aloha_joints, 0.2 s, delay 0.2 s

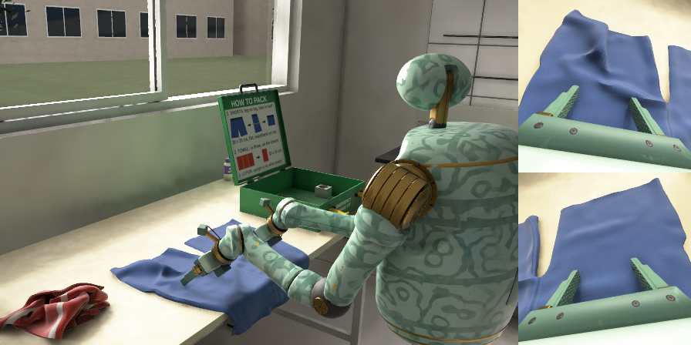R joints 38 4 -36 79 15 -77 61, 632 -89 20, 70 -1 -71, -1 -100 -1, 91. L joints 28 -7 -5 86 11 -72 26, 632 169 23, 71 -1 -70, 0 -100 1, 90. Torso joints 332. Base. Camera -238 1140 684, 55 -79 -27, -82 -57 3
[0.482, -0.126, -0.081, 1.500, 0.191, -1.264, 0.450, 0.82, 0.657, 0.062, -0.625, 1.378, 0.270, -1.351, 1.064, 0.83, 0.332, 0.000, 0.000, 0.000]

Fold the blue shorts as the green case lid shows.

[0.480, -0.124, -0.081, 1.496, 0.190, -1.256, 0.448, 0.82, 0.657, 0.062, -0.626, 1.371, 0.264, -1.343, 1.064, 0.82, 0.332, 0.000, 0.000, 0.000]
